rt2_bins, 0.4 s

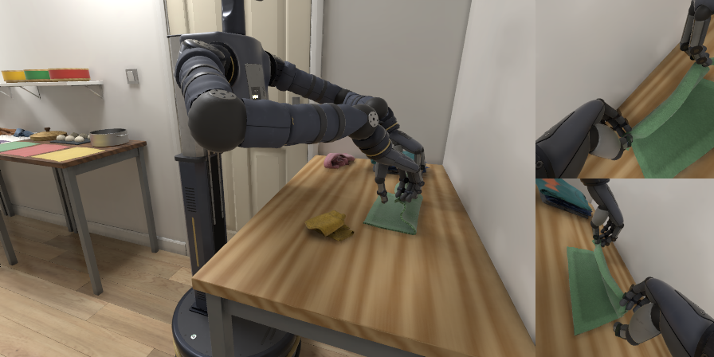R 538 -145 893, 5 4 -100, 78 62 7, 29, tips 15 25 125, 21 68 125, 4 69 125, -13 70 122, -27 72 109. L 576 65 884, 6 -1 -100, -96 26 -6, 1, tips 16 -41 122, 21 -58 125, 4 -57 124, -12 -55 121, -28 -57 109. Base. Camera 513 -878 1172, -36 87 -32, 93 38 -2

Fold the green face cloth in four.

0 145 127 127 127 127 123 177 128 128 128 128 129 129 128 128 129 128 128 128 128 128 128 151 133 133 128 126 120 255 128 128 128 128 128 128 128 128 128 128 128 128 128 128 128 128 128 128
